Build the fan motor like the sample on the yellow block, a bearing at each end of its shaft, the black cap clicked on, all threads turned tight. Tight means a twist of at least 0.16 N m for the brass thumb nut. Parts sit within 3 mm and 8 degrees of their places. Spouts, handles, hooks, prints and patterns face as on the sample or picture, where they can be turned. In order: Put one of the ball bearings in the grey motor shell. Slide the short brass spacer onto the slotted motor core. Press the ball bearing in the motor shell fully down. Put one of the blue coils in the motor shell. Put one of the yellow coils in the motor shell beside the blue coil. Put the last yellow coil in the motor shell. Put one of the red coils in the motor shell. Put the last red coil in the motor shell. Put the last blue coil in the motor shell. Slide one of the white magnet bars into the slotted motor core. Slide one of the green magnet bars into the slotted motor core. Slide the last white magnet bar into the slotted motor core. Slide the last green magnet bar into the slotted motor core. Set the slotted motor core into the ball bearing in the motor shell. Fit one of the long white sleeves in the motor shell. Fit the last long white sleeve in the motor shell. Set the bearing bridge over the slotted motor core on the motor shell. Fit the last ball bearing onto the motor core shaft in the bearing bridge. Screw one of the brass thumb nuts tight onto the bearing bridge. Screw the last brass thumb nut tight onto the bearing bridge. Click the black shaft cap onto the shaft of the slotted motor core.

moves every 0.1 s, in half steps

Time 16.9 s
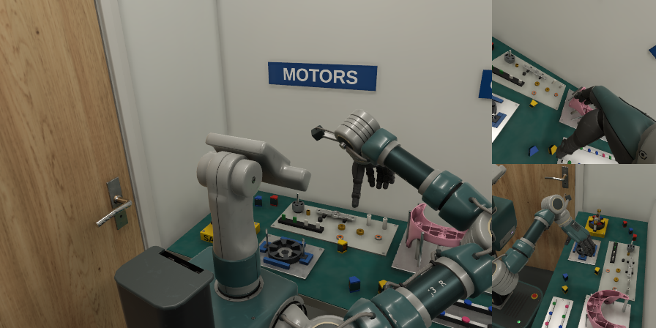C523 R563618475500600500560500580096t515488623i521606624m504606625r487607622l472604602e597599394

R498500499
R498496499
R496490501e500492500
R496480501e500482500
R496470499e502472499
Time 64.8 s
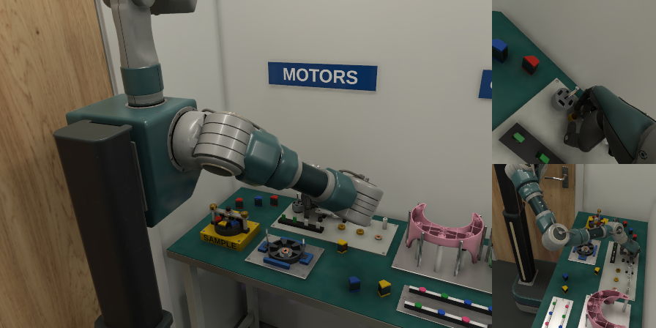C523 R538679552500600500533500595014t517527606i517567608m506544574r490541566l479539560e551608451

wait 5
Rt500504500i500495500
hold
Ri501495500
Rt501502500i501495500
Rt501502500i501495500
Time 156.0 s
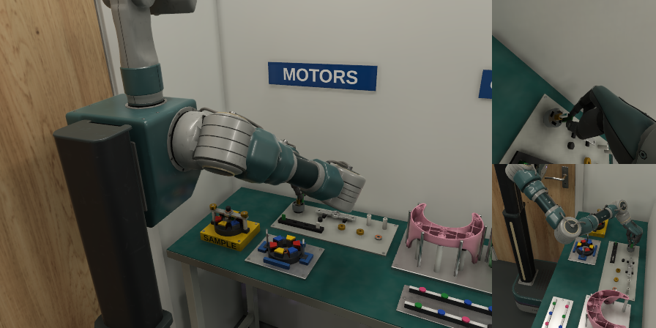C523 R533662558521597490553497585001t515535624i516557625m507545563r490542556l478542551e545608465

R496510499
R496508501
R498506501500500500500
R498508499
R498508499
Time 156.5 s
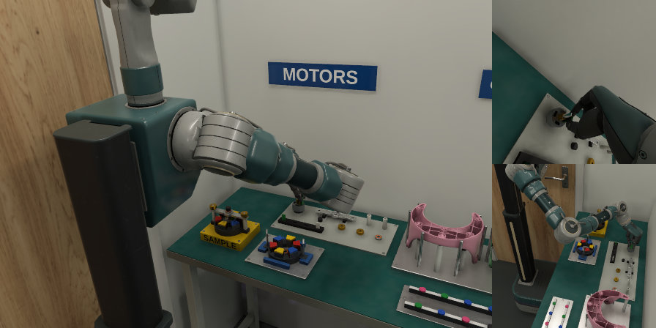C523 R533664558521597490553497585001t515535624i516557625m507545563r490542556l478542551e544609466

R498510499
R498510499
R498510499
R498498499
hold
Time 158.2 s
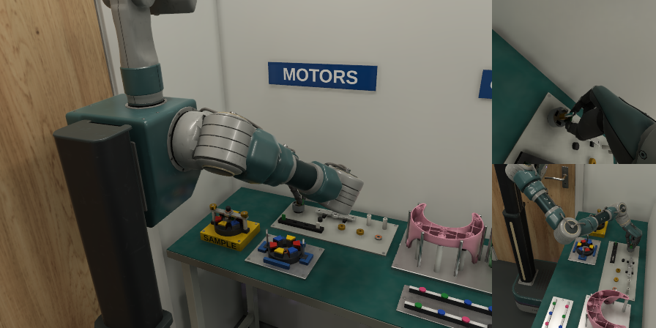C523 R533666558521597490553497585006t515532625i516560626m507545563r490542556l478542551e544609465

Rt500500499m500499505r500498503l500499501
Rt500501500m500499504r500499506l500498505
R498498499t500501500m499499507l500499503
R498488499m499500505r500500504l501499506
R498480499m499500505
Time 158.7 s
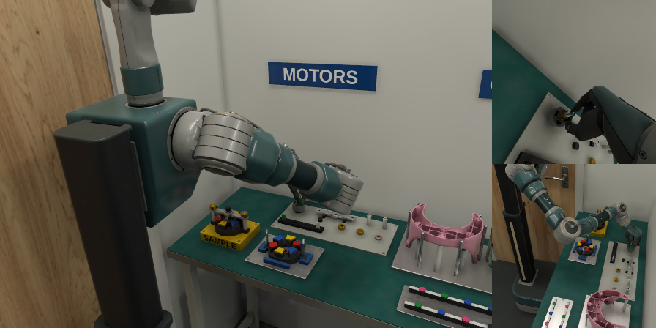C523 R532665558521597490553497585006t515532625i515562626m506543570r490540562l478540555e544609465

R500478500m500500502r500500502l501499504
R500484500m500500502r500500502l500500502
Rm500500502r500500502
R498496501r500500502l500500501
hold
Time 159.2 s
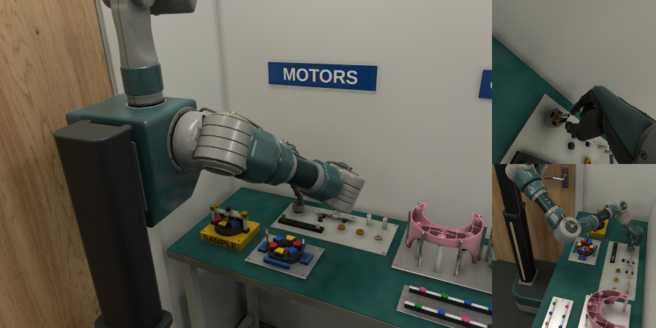C523 R533662558521597490553497585006t515532625i515562626m506543574r490540565l478539559e545608466

hold
R496500499t500504500i500496500
Rt500506500i501494500
Ri501493500
R498502499t500506500i501493500
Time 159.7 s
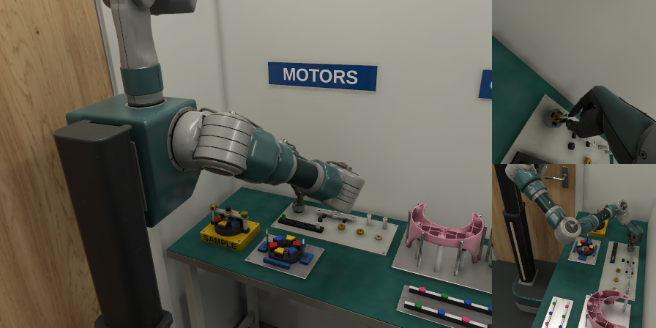C523 R533662558521597490553497585000t515537625i516556626m506543574r490540566l479539560e545608466

R498506499t500505500i501494500
R498512499t500505500i501495499
R498514499t500504498i501494498
R498516499t501509497i502489497m500500498r500500498l500500498
R498518499t502514494i503484494m500500497r500500497l501500497
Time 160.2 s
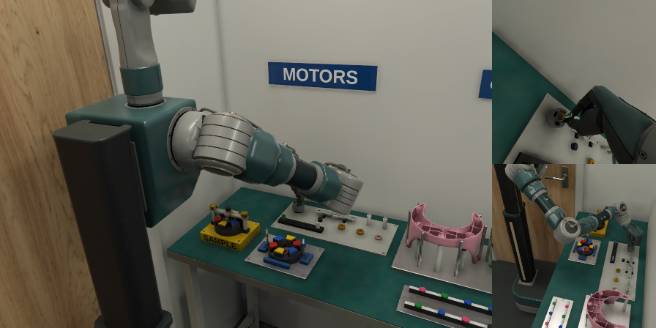C523 R533665558521597490553497585000t515541624i518551626m506543573r490540565l479539559e544609465

R498518499t502516494i502483493m500500497
R497514497i500484493m500500497r500500497l501501497
Rm500500497r500500497
Rm500500497l500500498
Rm500500497r500500497l500500498
Rm500500497l500500498
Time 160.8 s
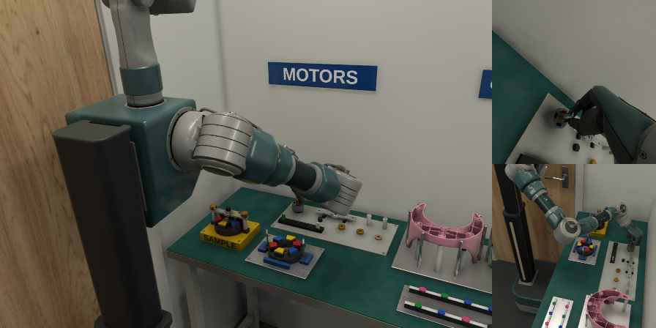C523 R533666558521597491553497585000t513542624i522549625m506543568r490540560l479540555e544610466

Rm500500497r500501497l500501498
R497506497t503510496i498490495m501500500r499500500l501500500
R497492497t502502499i497497498m500500505r500500503l500500503
R497476495498496501500t501496501i496505501m500500506
R501470479499480498500t501490501i496511501m500500506r500500503l500499502
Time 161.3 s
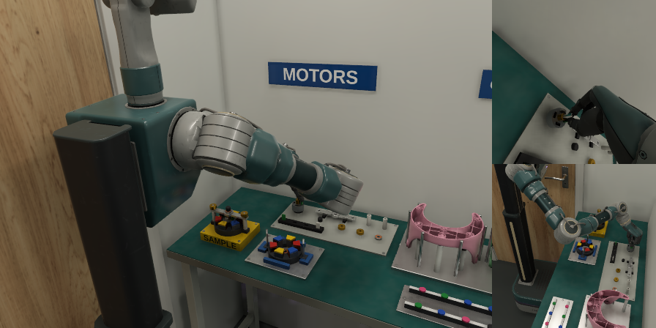C523 R533664558521597490552498585000t513541624i519551625m506543570r490540561l479540555e544609465

R507476463499462496500t502486500i497514500m500500504r500500502l500500502
R509490454499450496500t501489500i497512499r500500502e552468437
R510496458498444494500r500500502l500500502
R507498463498442494500i499503500r500500502l500500502
R505500465499442496500r500500502
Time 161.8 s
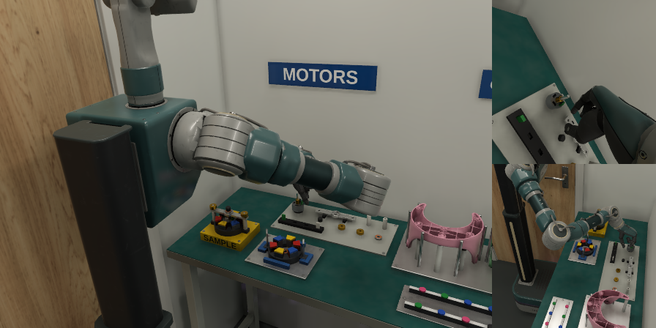C523 R535661548528596500510497599011t515528624i515565625m506543574r490540564l478540558e556602450

R507500463501444496500l500500501
R507500463503444495500r500500501
R507502465503444495500l501499501
R507504465501442498500
R509504464501442498500e522442475
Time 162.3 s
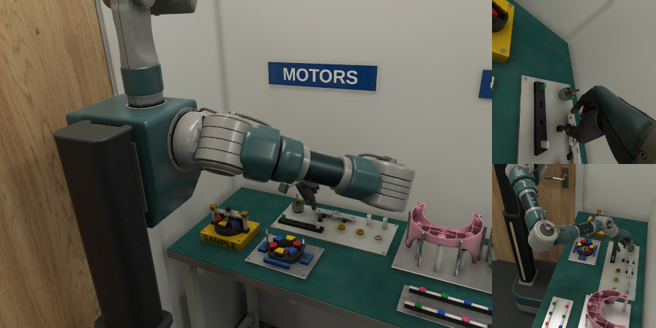C523 R538662539527595516458497591012t515527624i515565625m506543574r490540566l479539560e563591437

R509504464503444497500e521436484
R510506466503450497500e516446490
R508506469503456497500
R508508469503460497500
R507510463503462497500
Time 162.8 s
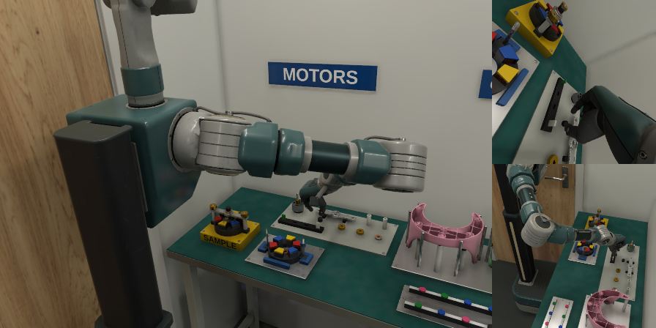C523 R541664531520594529423496564012t515527624i515565625m506543574r491540566l479539560e567581432

R505508465502466499500
R501504479502480499500
hold
hold
hold
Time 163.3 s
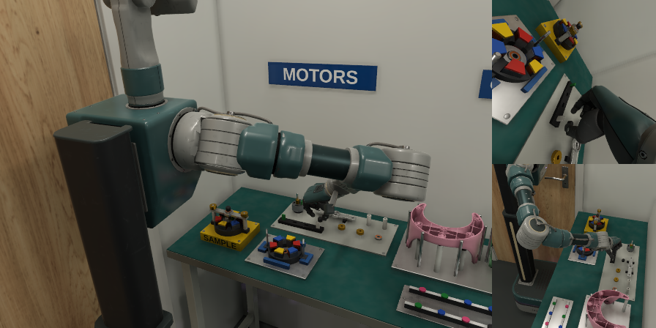C523 R541665526515593533414496551012t515527624i515565625m506543574r491540566l479539560e566583429

R496508501500496500500
R494516502500492500500
R494522502
R496522501
R498518499
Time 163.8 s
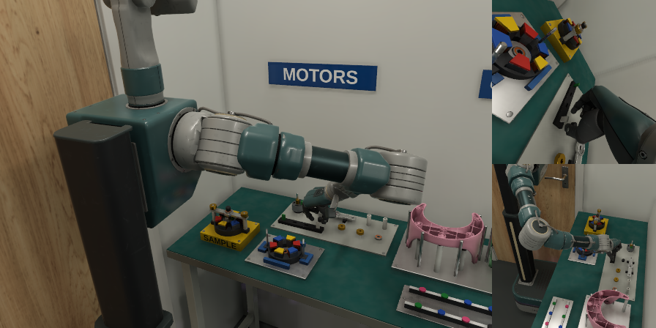C523 R541670527514593534413496548012t515527624i515565625m506543574r491540566l479539560e565586430

R498512499
hold
R496502499
hold
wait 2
Rt500505500i500496500
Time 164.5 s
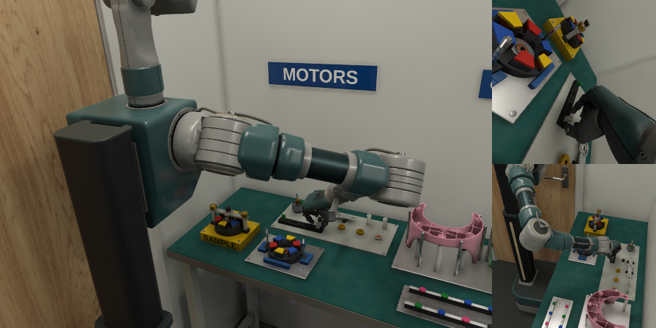C523 R541671527514593534413496548012t515527624i515565625m506543574r491540566l479539560e565587431

hold
Rt500505500i500495500
Rt500504500i500495500
Rt500504500i500495500
Rt500504500i501495500
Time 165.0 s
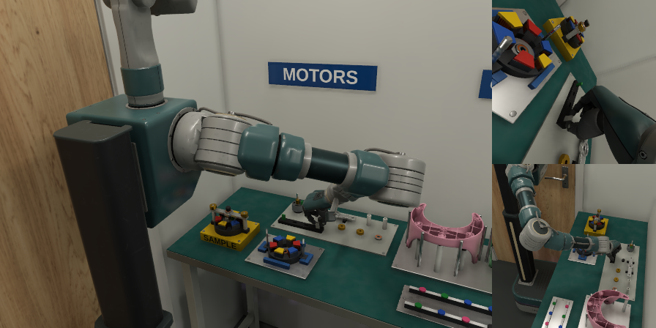C523 R541671527514593534413496548002t515534625i516559626m506543574r491540566l479539560e565587431

Rt500501500i500499500
Rt501505498i501494498m500500499l500500499
Rt501510496i501490496m500500497r500500497l500500497
Rt501513495i502487495
R498492499i502489496m500500497l501500497
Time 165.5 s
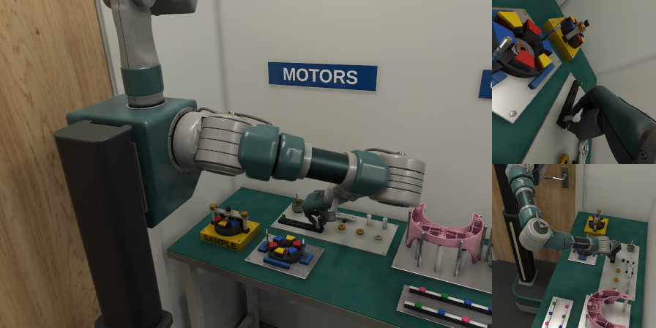C523 R541671527514593534413496548000t515535624i516557625m506543571r491540563l479539557e565587431

R496480499i502489496m500500497r500500497l501501497
R490464511m500500497e505480503
R481454530i502488496m500500497r500500497l500500498e504480524
R467452556t502512497m500500497r499500497l500500498e501484543
R456460578500502500500e495494567
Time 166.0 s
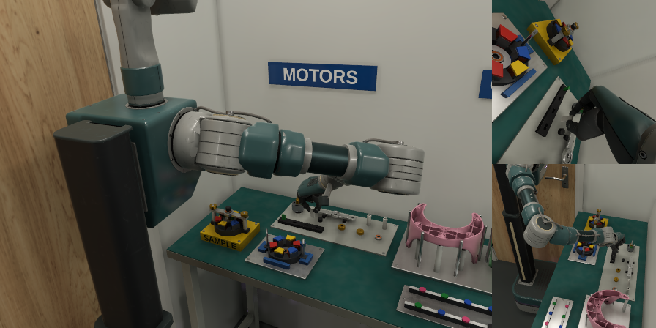C523 R537662535514593534413496548000t515535624i516557625m507544567r490540559l479540554e566583435

R453474587m500500497r500501498l500501498e488502580
R453488583500502500500e483506577
R460498568e480508567
R470506551502502499500m500501498r499501499l500501499
R480506532
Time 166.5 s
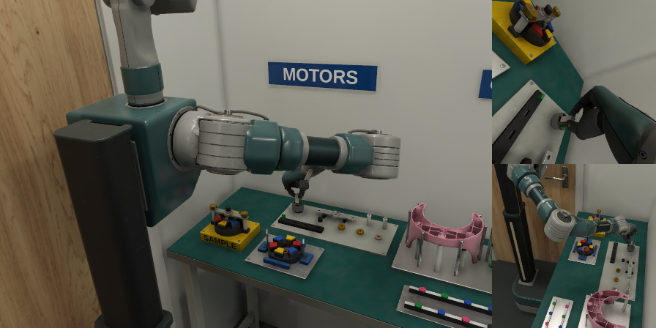C523 R527661554515593533414496550001t515535624i516557625m507544564r490541557l479541552e562584454

R488504511
R496500501r500501499l500501499
hold
R498498499
R498500499500498500500
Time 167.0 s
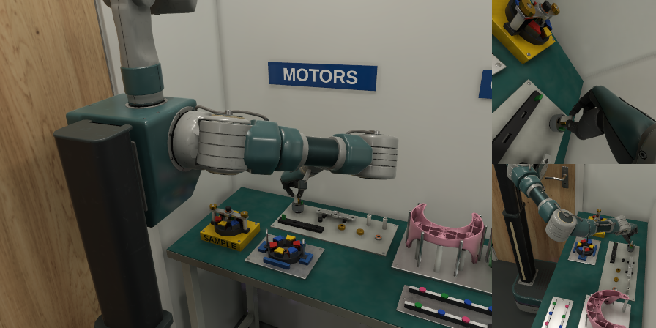C523 R527661555515593534413495550001t515535624i516557625m507545563r490542556l478542551e561585456

R500506500501492502500
R502510499501488504500
R502510499503488503500
R500508500502490501500
R500508500
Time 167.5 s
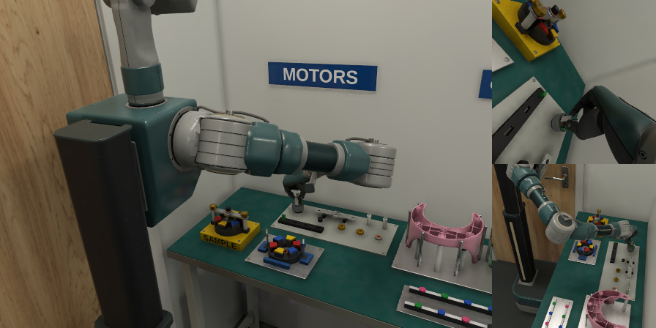C523 R527664555509593536409493542001t515535624i516557625m507545563r490542556l478542551e560589455

R498508501
R498508499
R498508499
R498508499
R498508499
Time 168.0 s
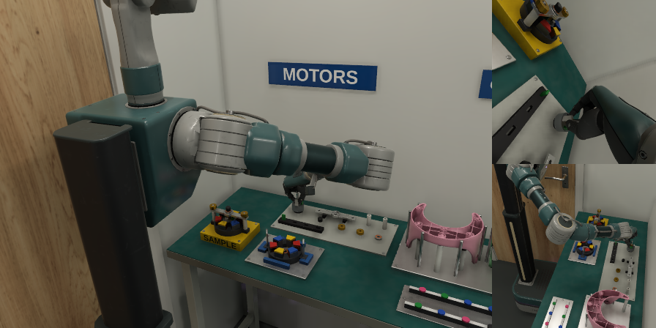C523 R527666555509593536409493542001t515535624i516557625m507545563r490542556l478542551e559591456

R498510499
R498510499
R498498499
hold
hold
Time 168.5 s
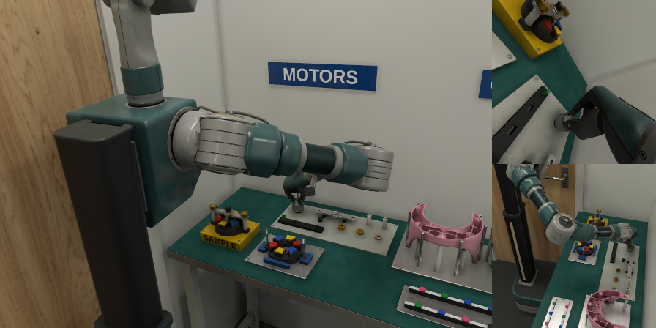C523 R527666555509593536409493542001t515535624i516557625m507545563r490542556l478542551e559591456

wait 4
R498502499
R498506499501500502500
R498506499
R498498501500500500500
R496496501
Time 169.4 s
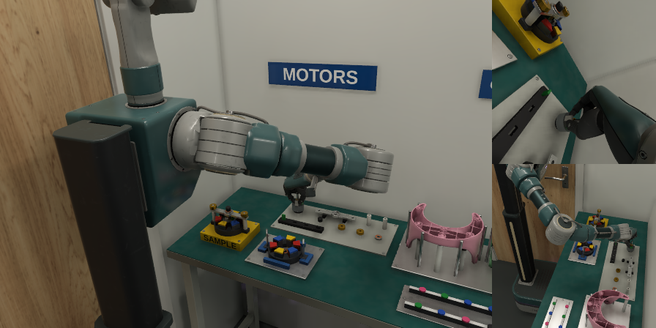C523 R527667555508593536410492542001t515535624i516557625m507545563r490542556l478542551e558592456

hold
hold
hold
R498498499
Rt502511496i502489496m500500499r500501500
Rt501505499i501495499
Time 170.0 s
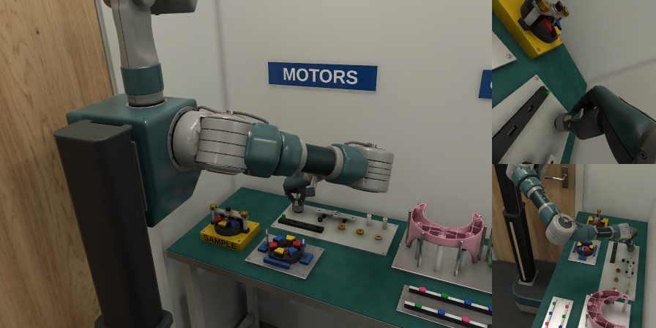C523 R527667555509593536410492542001t516535624i516557625m507545563r490542556l478542551e559592456

R498496499t500499500i500501500m500500501r500499500
Rm500500501r500499500
Rt500498500i500502500
Rt500498500
Rt500498500i499502500
Rt500499500m500500501r500500501l500500501
Ri499502500m500501503r500500503l500498504
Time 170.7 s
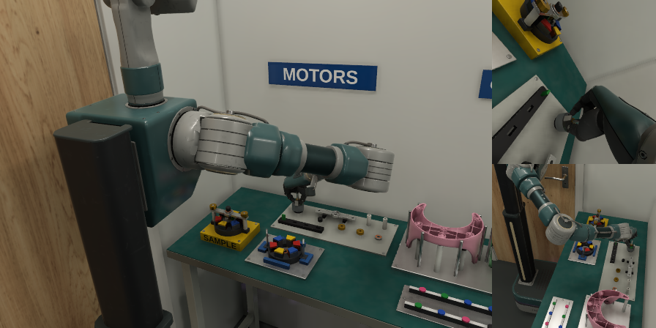C523 R527666555509593536410492542006t515532625i516561626m507545564r490541557l478542551e559592455

Rm500499506r500499503l500499503
Rm500499504r500499507l500499504
R496492499m500497505r500499505
R496482499m500499504l501498504
R495478497r500500502
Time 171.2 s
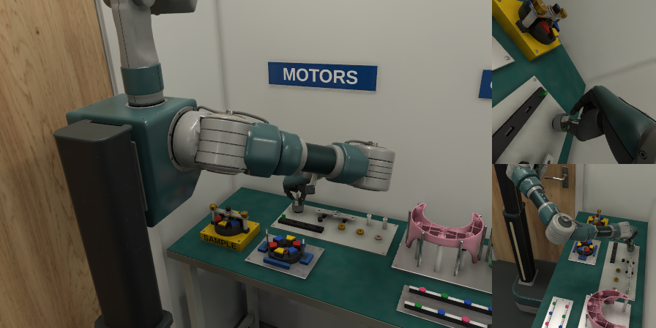C523 R527664555509593536410492542005t515532624i515562626m507543572r490540564l478540557e559591455

R495482497r500500502l501499503
R496490499m499501502r500500502
hold
R496498499
Rm500500501
Rt499502500i500497500
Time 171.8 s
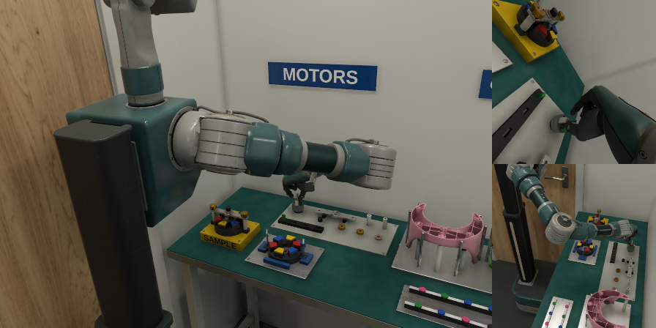C523 R527662555509593536410492542006t515532624i515562626m506544574r490540566l479539559e560590455

Rt500505500i501493500
R500500500t500505500
Rt500505500i501493500
Rt500505500i501494499
R498502499t500505500
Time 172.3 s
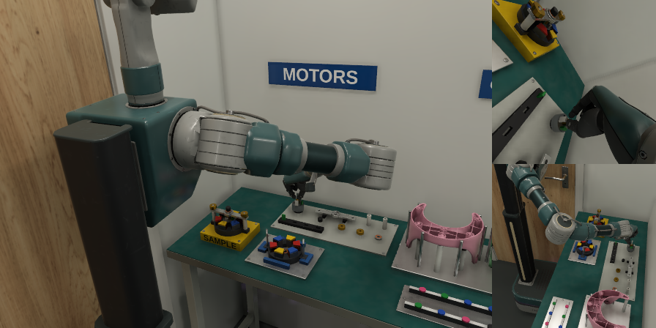C523 R527663555509593536410492542000t515538625i517553626m506543574r490540566l479539559e559590455

R498508499t500505500
R498512501t500503499i500496499
R498514501t500507497i501492497m500500498r500500498l500500499
R498516499t501505498i501493498m500500497r500500497l500500498
R495518497t501511496i502488496m500500497l500500497
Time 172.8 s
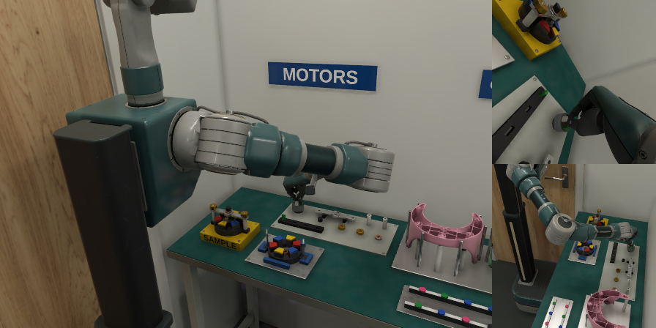C523 R527665555509593536410492542000t514540624i517551625m506544573r490540564l479539558e559592455

R497514497t502516494i503483493m500500497r500500497
R498508499m500500497r500500497l501501498
Rm500500497l501501498
Rm500500497r500500497l501501498
Rm500500497l500500498
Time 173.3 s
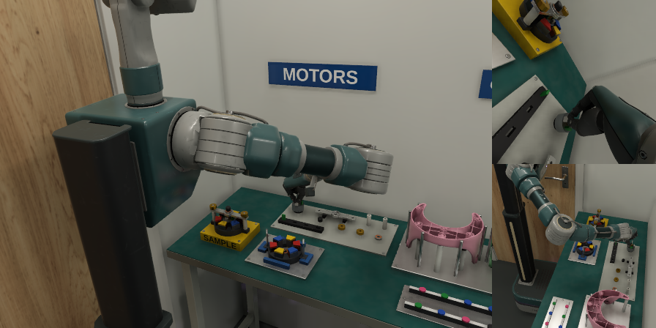C523 R527666556509593537410492542000t514541624i518550625m506544568r490540560l479540554e558593456

Rm500500497r500501497l500500498
Rm500500497r500500498
R497496497t502512495i501489495m500500499r500500499
R497478495t501500499i499501499m500500504r499500503l500500503
R485470481499502498500t501490500i498513500m500500509r500500504l500499503
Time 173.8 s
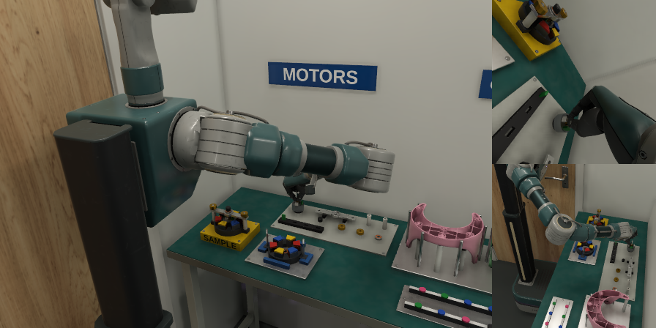C523 R527664555509593536410492542000t514540624i517551625m506543567r490540559l479540554e559592455

R468474463499504496500t501487500i498515500r500500507e519466478
R456492450497508495500t501489501r500500505l501498503e519462478
R455504448497510495500m500500502
R459514453499508496500r500500502l500500502
R465518462499506498500r500500501
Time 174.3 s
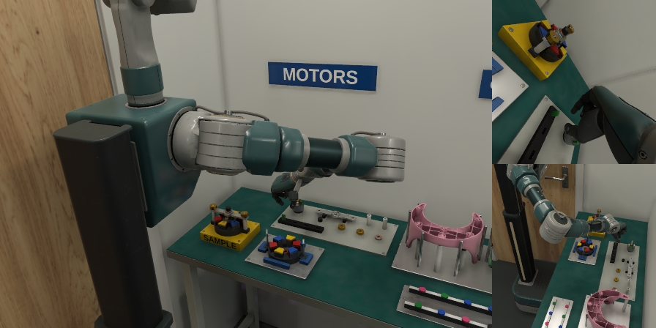C523 R517664543515593534412496548011t515528624i515565625m506544575r490540566l479538558e563584450

R477514475l500501501
Rl500500501
Rl500500501
Rl500500501
hold
R494506500
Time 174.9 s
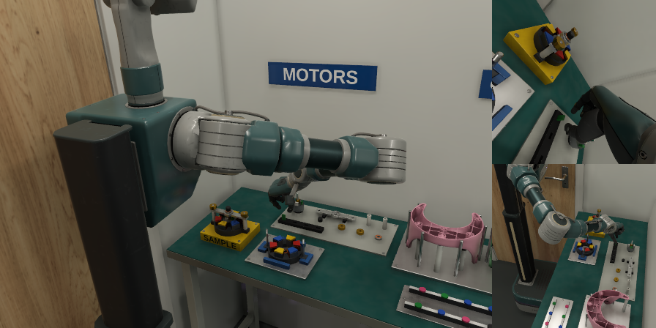C523 R516665541515593534413496549011t515528625i515565625m506544575r490540566l479539559e563584449

R490514503501500502500
R492522502
R496522501
R498520499
R496514499
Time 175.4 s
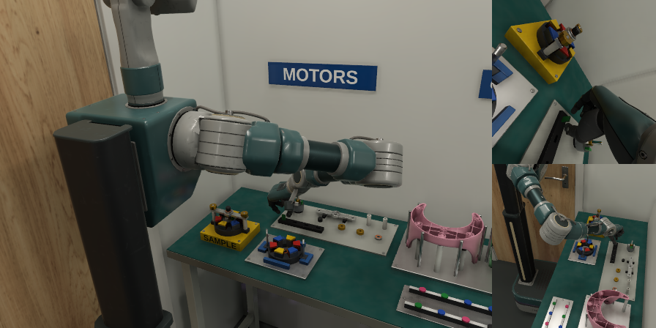C523 R515670541514593534413495549011t515528625i515565625m506544575r490540566l479539559e562587450

R496508499
hold
R498500499
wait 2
Rt500502500
Rt500506500i501496500
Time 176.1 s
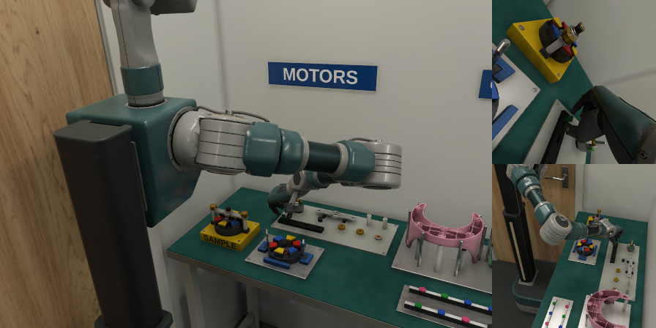C523 R515671541514593534413495549011t515528625i515565625m506544575r490540566l479539559e562588450

hold
Rt499505500i500496500
Rt500505500i500496500
Rt500505500i500496500
Rt500505500i500496500
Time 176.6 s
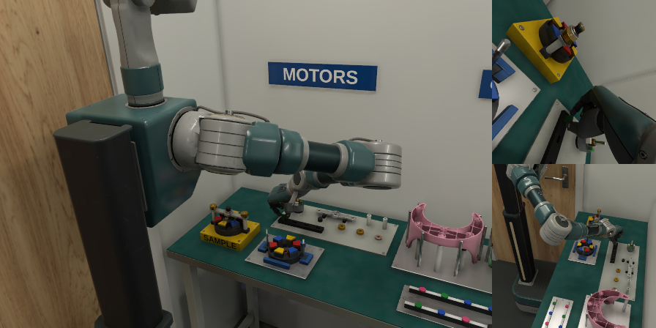C523 R515671541514593534413495549001t515535625i516560625m506543575r490540566l479539559e562588450

Rt500503499i500498499
Rt501508497i501493498m500500498r500500498l500501499
Rt501512495i502489496m500500497r500500497l501500497
Rt501513495i502488496l501501497
R496490499t501513496i502487496m500500497r500500497
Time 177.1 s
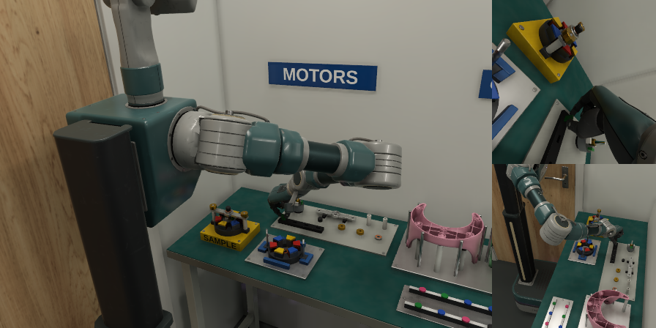C523 R515671541514593534413495549000t515537624i516559625m506544572r490540564l479539557e562588450

R496478499m500500497r500500497l501500498
R497460503500512500500m500500497l500500498
R500446508500528500500m500500497r500500497l500500498e505500480
R501440512500540500500e500516477
R504442514499550498500m500500497r500500497l500501498
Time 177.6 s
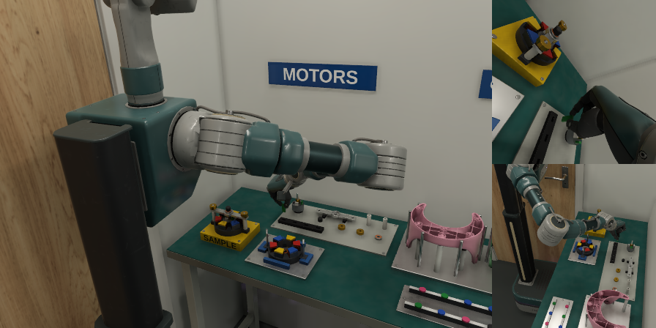C523 R516661543520593531423496563000t515537624i516559626m506544568r491540560l479540554e563587447

R503444520500556500500
R504448524500556500500m500500497r500501498l500501498
R507454527500556500500
R513462532502558499500m500500497l500501498
R516472537502558499500t502513496m500501498r499501499
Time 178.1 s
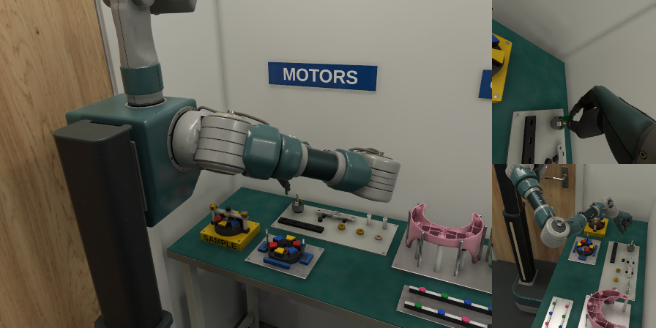C523 R519648549533593517464495593000t515537624i516559626m507544564r491541557l479541552e559594451

R518484543500556500500
R518500545499554498500
R518514545499554498500r500502499e459522565
R514532536500556500500e454526560
R508548523500556500500e449534551
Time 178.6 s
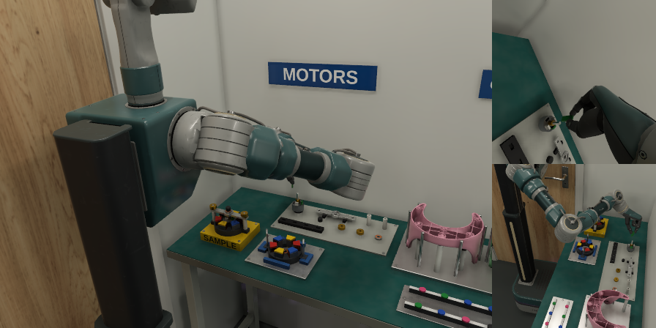C523 R525649560537593499515495599000t515537624i516559626m507545563r490543556l478542551e549601466

R503558510499546498500e452536537
R499554502499532498500e463530524
R498540499499518498500
R498518499
hold
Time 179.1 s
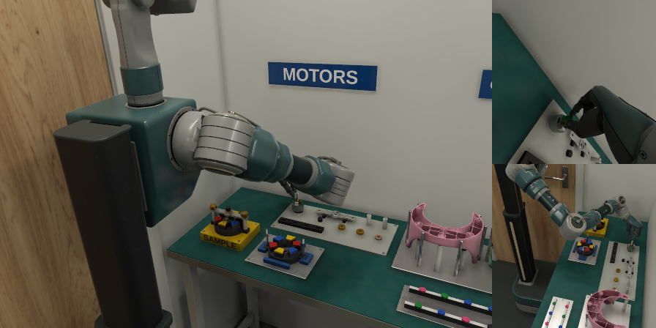C523 R525661561536593489540495591000t515537624i516559626m507545563r490543556l478542551e541607472

hold
R498500499502500499500
R498504499
R499508496504502499500
R499510496506504498500
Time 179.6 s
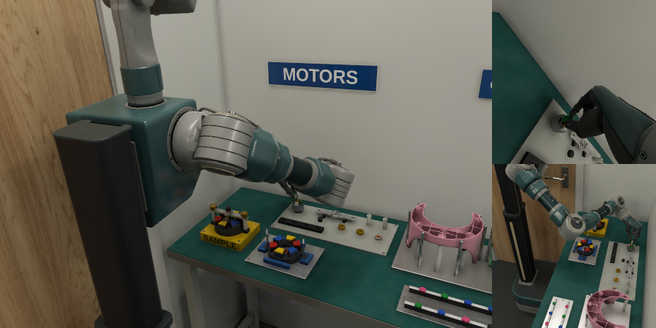C523 R525662561536593491541493591000t515537624i516559626m507545563r490543556l478542551e541608471

R498510494
R499508496504502499500
R499508498
R498510501500500500500
R498510501
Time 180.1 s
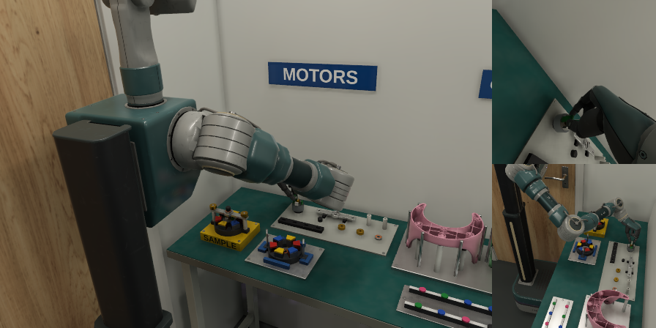C523 R525664561536593492542491590000t515537624i516559626m507545563r490543556l478542551e540610470

R498498499500500500500
hold
hold
hold
hold
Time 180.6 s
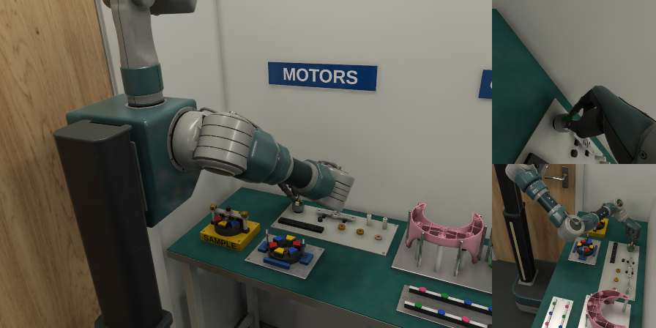C523 R526664561536593492542491590000t515537625i516559626m507545563r490543556l478542551e540610470

hold
R498492499
R498488499
R498484501
R498484501
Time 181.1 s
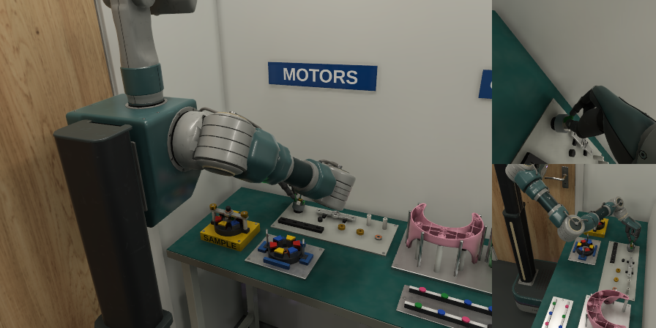C523 R526662561536593492542491590000t515537625i516559626m507545563r490543556l478542551e541609470

R496486499
R498490499
hold
hold
hold
hold
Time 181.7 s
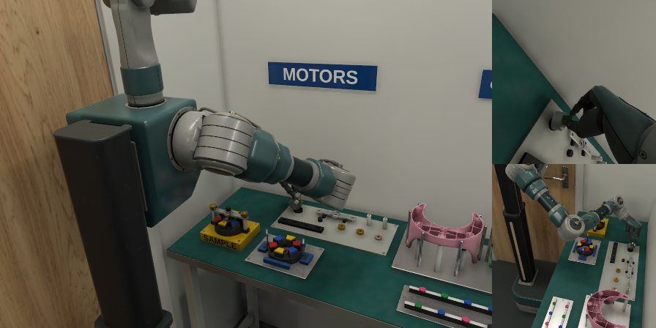C523 R526661561536593492542491590000t515537625i516559626m507545563r490543556l478542551e541609470

R499498498
R501496496
R503496495
R505498495
R507498494
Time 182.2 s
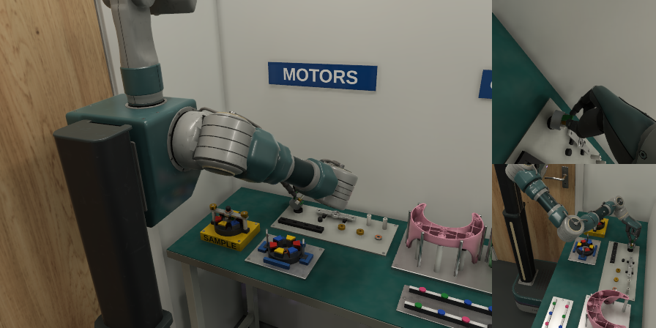C523 R527660560536593492542491590000t516537625i516559626m507545563r490543556l478542551e542608469

R507498494
R503500495
R501500496
hold
R499500498
